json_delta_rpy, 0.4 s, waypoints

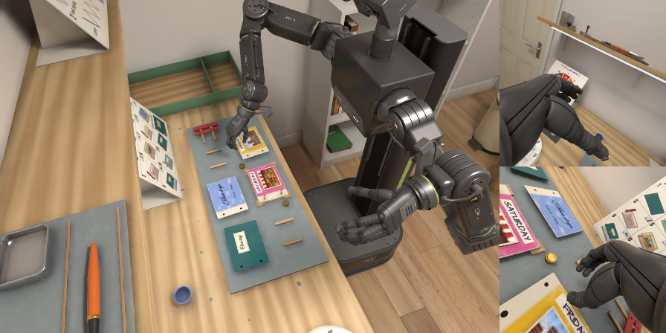R 482 -106 71, 1 -1 -100, 91 41 1, 32, tips 13 17 105, 20 61 105, 5 62 105, -8 34 56, -18 33 51. L 397 455 410, 72 -56 -41, -64 -76 -8, 81, tips 13 10 103, 18 -89 104, 3 -90 105, -11 -90 102, -24 -88 86. Base. Camera 631 736 946, -13 -63 -76, -95 29 -7

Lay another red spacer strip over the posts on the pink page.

{"right": {"position": {"x": 43.7, "y": -70.6, "z": -0.4}, "rotation": {"roll": 1.0, "pitch": -0.6, "yaw": 26.9}, "grip": 0.31, "thumb": {"thumb_x": 0.0, "thumb_y": 3.1, "thumb_z": -0.2}, "index": {"index_x": 0.5, "index_y": -1.9, "index_z": 0.0}, "middle": {"middle_x": 0.0, "middle_y": -2.8, "middle_z": -0.1}, "ring": {"ring_x": 0.0, "ring_y": -0.1, "ring_z": -0.9}, "little": {"little_x": 0.0, "little_y": 0.0, "little_z": -1.0}}, "left": {"position": {"x": 0.1, "y": 0.0, "z": 0.0}, "rotation": {"roll": -0.1, "pitch": 0.0, "yaw": 0.0}, "thumb": {"thumb_x": -0.1, "thumb_y": 0.0, "thumb_z": 0.0}, "ring": {"ring_x": 0.0, "ring_y": -0.1, "ring_z": 0.0}}}
